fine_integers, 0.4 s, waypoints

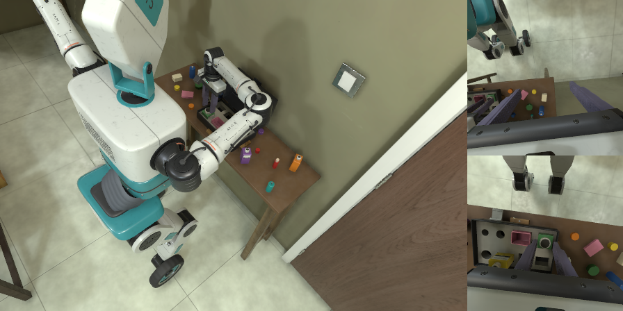R 432 71 80, -1 1 -100, 6 100 1, 42. L 341 389 262, 0 0 -100, 0 100 0, 128. Base. Camera -204 -559 980, 48 33 -81, 71 -69 14
43242,7068,8005,-899,-31300,-101,4158,34127,38928,26178,-30,31404,2,12800,0,0,0

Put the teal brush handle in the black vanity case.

42850,4224,11528,-896,-31303,-107,4458,34121,38928,26182,-30,31403,2,12800,0,-1,-1
